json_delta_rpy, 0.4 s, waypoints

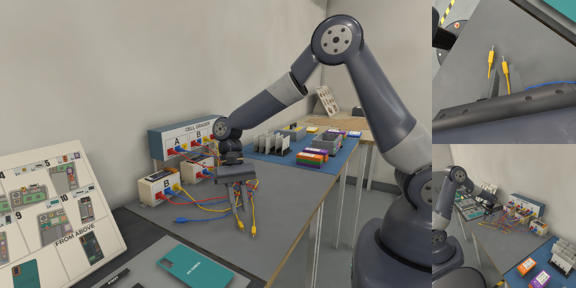R 451 158 54, -33 26 -91, 62 78 0, 22. Base. Camera 141 654 410, 59 -76 -28, -80 -60 -4

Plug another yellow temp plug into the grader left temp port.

{"arm": {"position": {"x": -5.9, "y": 3.2, "z": -18.5}, "rotation": {"roll": -0.1, "pitch": -0.6, "yaw": -2.8}, "grip": 0.13}, "base": {"forward": 0.2, "left": -0.1, "turn_left": 0.0}}
